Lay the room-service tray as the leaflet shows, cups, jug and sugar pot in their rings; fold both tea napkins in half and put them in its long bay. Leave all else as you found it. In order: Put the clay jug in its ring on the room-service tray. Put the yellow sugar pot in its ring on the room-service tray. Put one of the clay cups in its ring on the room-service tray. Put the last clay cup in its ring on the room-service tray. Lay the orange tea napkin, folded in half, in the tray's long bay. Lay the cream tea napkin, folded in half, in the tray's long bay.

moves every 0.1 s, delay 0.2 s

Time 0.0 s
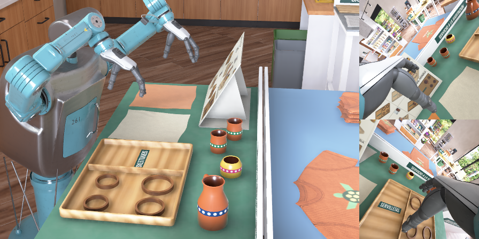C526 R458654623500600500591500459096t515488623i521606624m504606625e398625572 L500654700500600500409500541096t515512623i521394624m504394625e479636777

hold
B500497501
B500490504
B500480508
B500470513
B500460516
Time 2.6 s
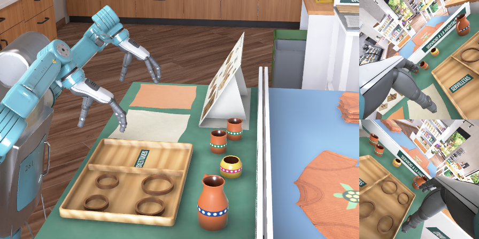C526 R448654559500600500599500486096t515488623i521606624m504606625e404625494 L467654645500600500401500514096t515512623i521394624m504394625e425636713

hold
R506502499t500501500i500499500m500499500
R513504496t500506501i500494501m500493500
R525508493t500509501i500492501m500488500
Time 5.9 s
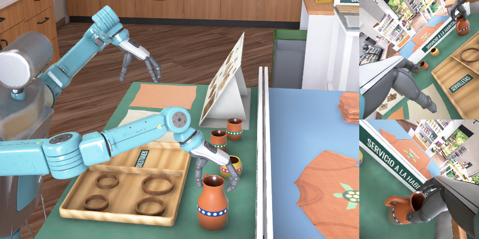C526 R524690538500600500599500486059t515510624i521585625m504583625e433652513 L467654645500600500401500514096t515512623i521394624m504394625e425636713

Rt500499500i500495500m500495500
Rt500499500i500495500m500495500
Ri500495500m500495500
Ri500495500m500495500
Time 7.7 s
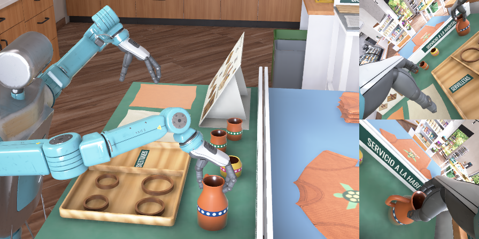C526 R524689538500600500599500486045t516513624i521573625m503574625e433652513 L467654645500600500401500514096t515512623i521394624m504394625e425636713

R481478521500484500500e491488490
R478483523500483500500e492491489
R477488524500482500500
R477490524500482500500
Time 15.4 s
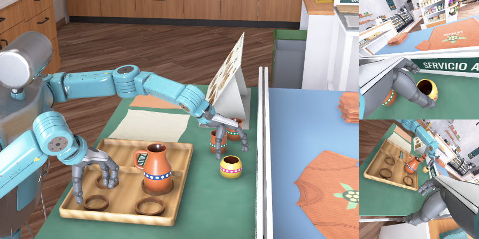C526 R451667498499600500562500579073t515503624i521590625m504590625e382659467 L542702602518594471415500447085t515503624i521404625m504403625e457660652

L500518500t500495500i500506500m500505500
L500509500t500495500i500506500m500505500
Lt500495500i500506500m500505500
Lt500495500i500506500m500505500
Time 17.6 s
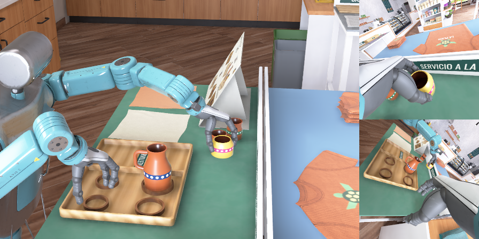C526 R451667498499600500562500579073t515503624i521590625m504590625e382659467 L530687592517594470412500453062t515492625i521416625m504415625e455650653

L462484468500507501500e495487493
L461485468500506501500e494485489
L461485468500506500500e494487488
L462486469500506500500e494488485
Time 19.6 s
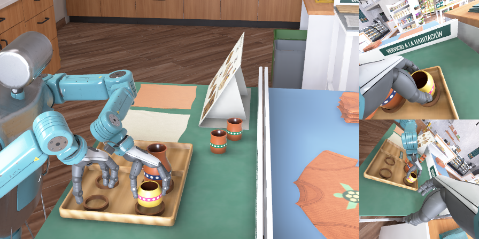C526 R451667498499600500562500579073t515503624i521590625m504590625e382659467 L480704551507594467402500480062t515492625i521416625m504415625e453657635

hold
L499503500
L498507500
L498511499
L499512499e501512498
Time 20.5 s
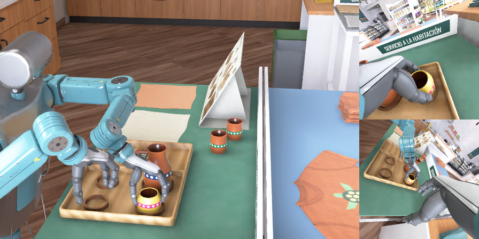C526 R451667498499600500562500579073t515503624i521590625m504590625e382659467 L479710550507594466402500480062t515493625i521416625m504415625e453663635

Lt500501500
Lt500501500i500498500m500498500
Lt500501500i500498500m500497500
Lt500505500i500493500m500494500
Lt500508500i500491500m500492500
Lt500505500
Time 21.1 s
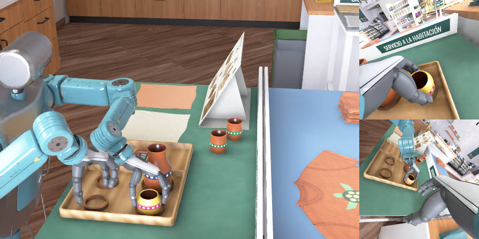C526 R451667498499600500562500579073t515503624i521590625m504590625e382659468 L479710550507594467402500480068t515496624i521413625m504412625e453664634

hold
hold
hold
L500494500
L500486501
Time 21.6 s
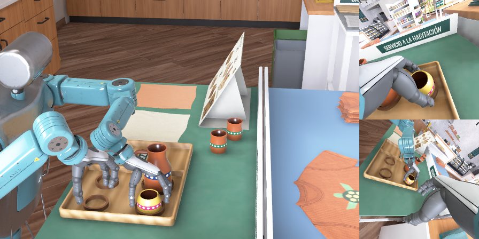C526 R451667498499600500562500579073t515503624i521590625m504590625e382659468 L479710550507594467402500480082t515502624i521405625m504405625e453664634

L500473501
L500461501
L503453504e496471502
L506451509501500500500t500498500i500502500m500503500e494462507
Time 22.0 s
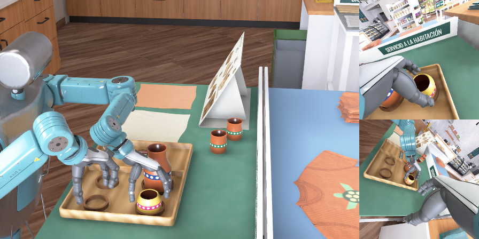C526 R451667498499600500562500579073t515503624i521590625m504590625e382659468 L479702551507594466402500480082t515502624i521405625m504405625e453659635

L512454519502500500500t500494501i500504501m500502500e496466514
L517461528503500501500t500498500i500502500e499475519
L523473536504500501500t500494500i500504500m500502500
L526484541505500501500t500487500i500508500m500505500
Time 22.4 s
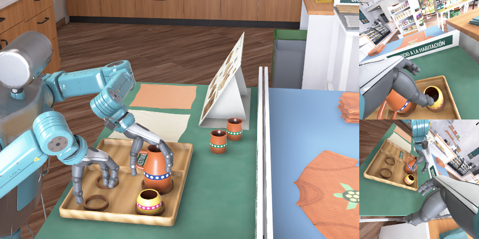C526 R451667498499600500562500579073t515503624i521590625m504590625e382659467 L484681558506595469402500480076t515498625i521408626m504406625e451646641

L528494544505500501500t500502500i500499500m501500500
L529499545505500501500m500499500
L528502545505500501500m500498500e503501531
L528503544505500501500e501500529
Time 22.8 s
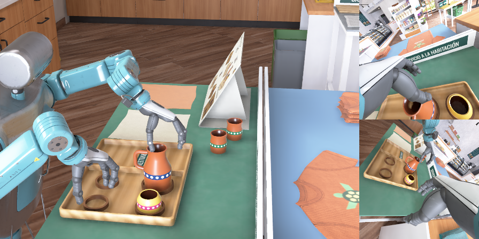C526 R451667498499600500562500579073t515503624i521590625m504590625e382659468 L493676574505597475402500480069t515494625i521411626m504409625e454645654

L528502544505500501500
L528503545505500501500
L529503545505499501500
L529502545506499501500
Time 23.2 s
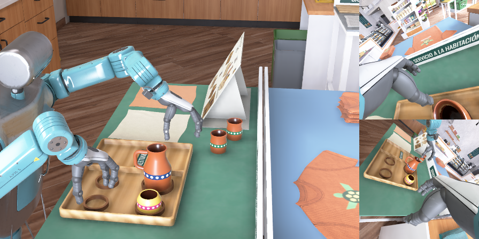C526 R451667498499600500562500579073t515503624i521590625m504590625e382659468 L505677593503598482402500480076t515499625i521408626m504408625e454646666

L528502544506500501500
L528503544505500501500e497500517
L528504545505500500500
L528504544505500500500
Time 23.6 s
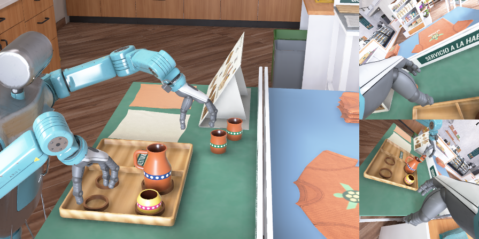C526 R451667498499600500562500579073t515503624i521590625m504590625e382659467 L519679615501600490402499479076t515499625i521408626m504408625e453648674

L527508543505500501500
L526515541505500501500
L521524533504500500500
L515529523
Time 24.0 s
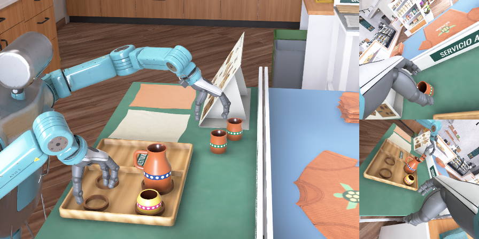C526 R451667498499600500562500579073t515503624i521590625m504590625e382659468 L529682632500600497402500480076t515499625i521408626m504408625e453650678

L508526512501500500500
L502518504
L500509500
hold
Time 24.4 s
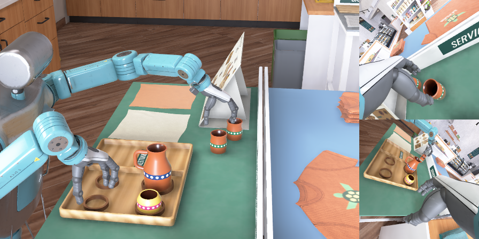C526 R451667498499600500562500579073t515503624i521590625m504590625e382659468 L534692640500600500402500480076t515499625i521408626m504408625e453656681

hold
L500500499
hold
hold
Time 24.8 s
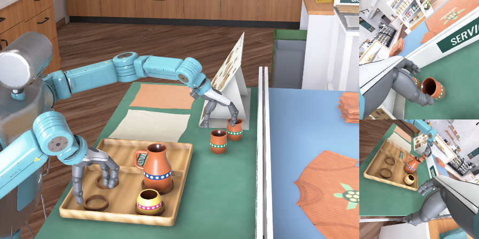C526 R451667498499600500562500579073t515503624i521590625m504590625e382659468 L534694640500600500402500480076t515499625i521408626m504408625e454656681

L499504500
L499510500t500499500i500501500m500503500e499502503
L500518500t500497500i500503500m500505500e500503502
L500524500i500503500m500505500e500509503
L500527500t500497500i500503500m500505500e501512503
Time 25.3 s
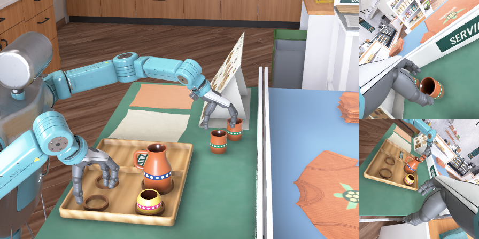C526 R451667498499600500562500579073t515503624i521590625m504590625e382659468 L534697640500600500402500480075t515499625i521408626m504409625e453657682

L500525500t500497500i500504500m500505500
L500519500t500497500m500505500
L500512500t500497500i500504500m500505500
L500506500t500497500i500504500m500505500
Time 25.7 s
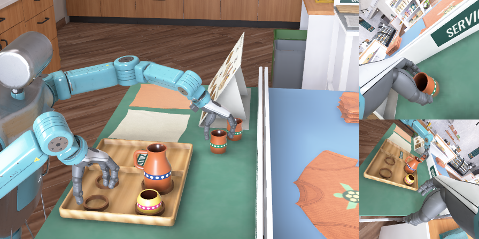C526 R451667498499600500562500579073t515503624i521590625m504590625e382659467 L534707640500600500402500480066t515495625i521413626m504416625e454662683

Lt500497500i500504500m500505500
Lt500497500i500504500m500505500
Lt500497500i500504500m500501500
Lt500497500i500505500m500499500
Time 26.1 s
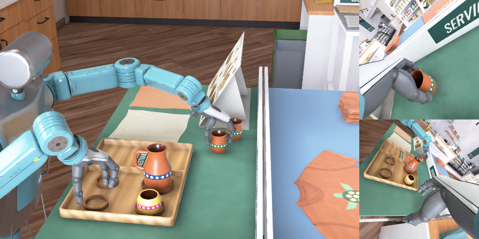C526 R451667498499600500562500579073t515503624i521590625m504590625e382659468 L534710640500600500402500480057t515492625i521418626m504421625e454663683

Lt500502500i500505500
Li500505500
Lt500492499i500505499m500504499
Lt501480498i500509498m500507498
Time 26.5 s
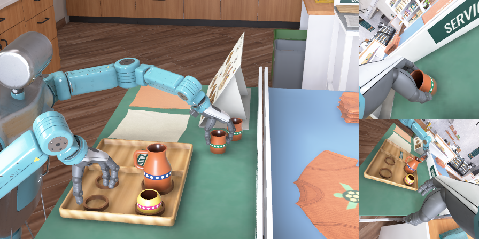C526 R451667498499600500562500579073t515503624i521590625m504590625e382659468 L534710640500600500402500480055t515492625i521422626m504421626e454663683

Lt502473496i499513497m500508498
hold
Lt502475496i499517497m500510498
L500498500
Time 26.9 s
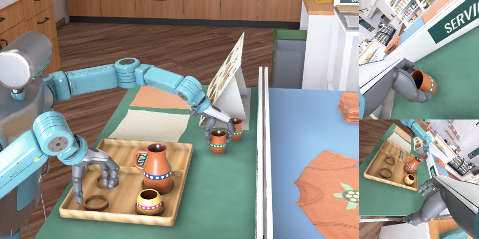C526 R451667498499600500562500579073t515503624i521590625m504590625e382659468 L534710640500600500402500480051t515489624i521423625m504423625e454663683

L500493500t501475496
L498486499
L492475495
L484468491
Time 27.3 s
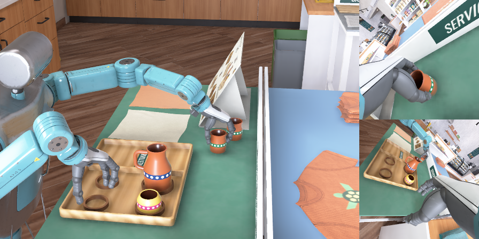C526 R451667498499600500562500579073t515503624i521590625m504590625e382659468 L534708640500600500402500480050t515489624i521423625m503424625e454662683

L472470483
L461479477e495486507
L455489473e496488505
L454495472e497490502
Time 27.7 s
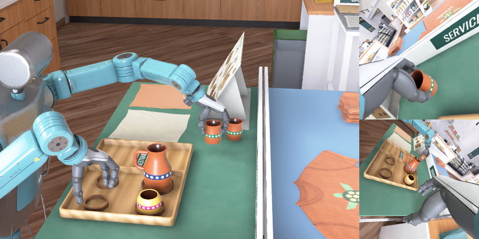C526 R451667498499600500562500579073t515503624i521590625m504590625e382659468 L525696635500600500402500480050t515489624i521424625m503424625e452656685

L454498472
L453499472
L453500472
L453500472
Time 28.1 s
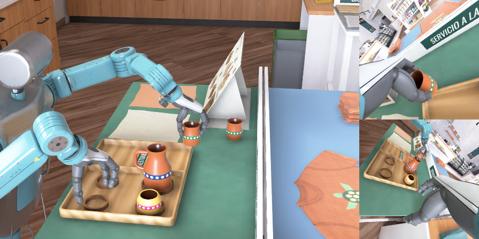C526 R451667498499600500562500579073t515503624i521590625m504590625e382659468 L503694622501600500402501480050t515489624i521424625m503424625e451652685

L453499471e504492480
L453499471e504491477
L453500472e502485475
L454499472e497473470
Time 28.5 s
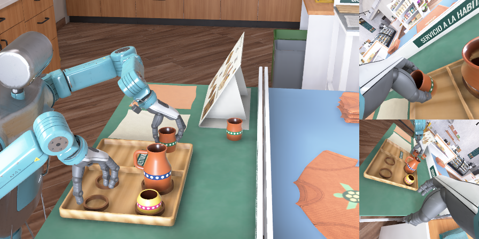C526 R451667498499600500562500579073t515503624i521590625m504590625e382659468 L483694610501600500402501480050t515489624i521424625m503424625e453650678

L454499472e494467468
L453499472e490467464
L454502472e491476461
L455504472e492485459
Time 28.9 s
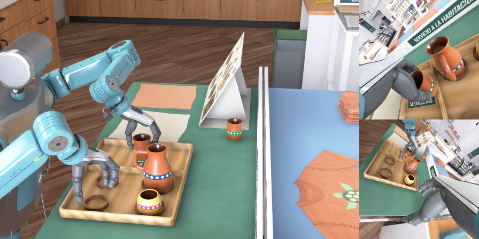C526 R451667498499600500562500579073t515503624i521590625m504590625e382659468 L464694598501600500402500480050t515489624i521424625m503424625e451637664

L459509475e489486460
L465512479e488488464
L478513487
L491513495
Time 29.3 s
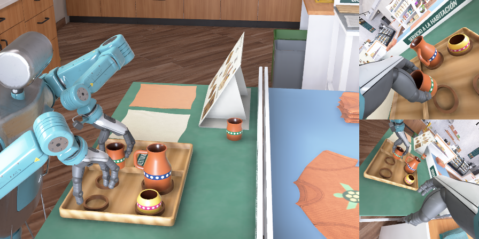C526 R451667498499600500562500579073t515503624i521590625m504590625e382659468 L448696588500600500402500479050t515489624i521424625m503424625e446631648

L499509499
L500503500t500475496i500516497m501509498
hold
L500500500
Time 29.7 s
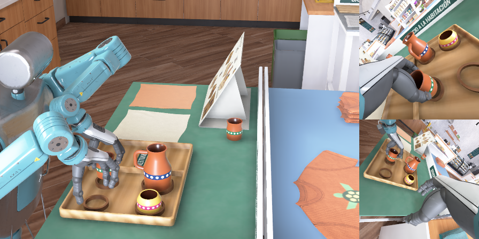C526 R451667498499600500562500579073t515503624i521590625m504590625e382659468 L444701586500600500402500480050t515489624i521424625m503424625e446632645

hold
hold
L501503500
L501507500
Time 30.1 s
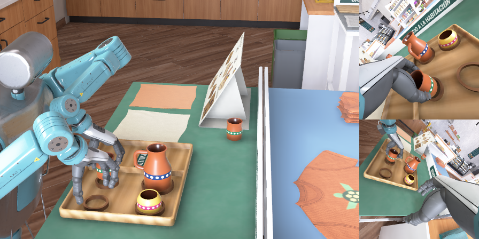C526 R451667498499600500562500579073t515503624i521590625m504590625e382659468 L444701586500600500402500480050t514489624i521424625m504424625e446632645

L501511499
L501512499
L500511500
L500509500t501481498i499512498m500507499
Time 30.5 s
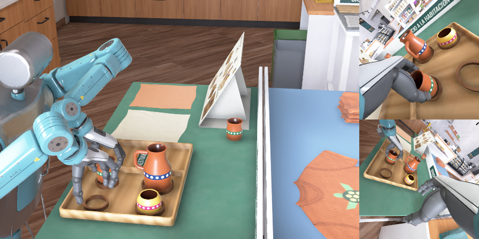C526 R451667498499600500562500579073t515503624i521590625m504590625e382659468 L444705585500600500402500480050t514489624i521424625m504424625e447635644

L500505500t500493500i500504500m500502500
Lt500501500i500499500m500499500
Lt500501500i500499500
Lt500501500i500498500m500498500
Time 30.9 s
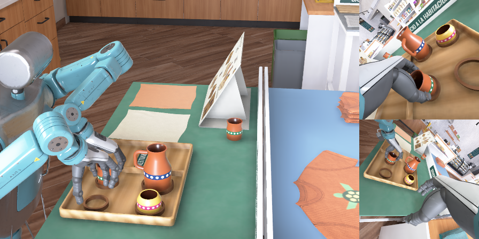C526 R451667498499600500562500579073t515503624i521590625m504590625e382659468 L444708585500600500402500480054t514491624i521422626m504422626e448636643

Lt500502500i500498500m500498500
Lt500505500i500493500m500493500
Lt501507500i500490500m500490500
Lt501504500
Lt501500500m500495500
